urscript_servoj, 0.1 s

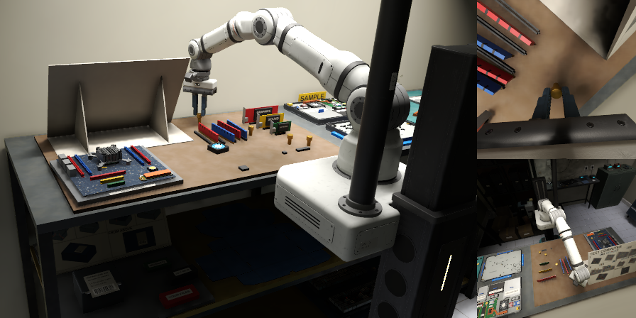R joints -8 66 49 0 65 -125, 785 101 904, 0 -1 -100, 73 69 0, 18. Torso joints 554. Base. Camera -696 832 1430, 78 -48 -39, -50 -86 6
servoj([-0.1411, 1.1522, 0.8627, -0.0083, 1.1266, -2.1809])
rq_move(212)
set_torso([0.554])
set_base([0.000, 0.000, 0.0000])

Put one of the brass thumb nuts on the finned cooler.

servoj([-0.1406, 1.1097, 0.8790, -0.0082, 1.1526, -2.1816])
rq_move(224)
set_base([0.000, 0.000, 0.0001])
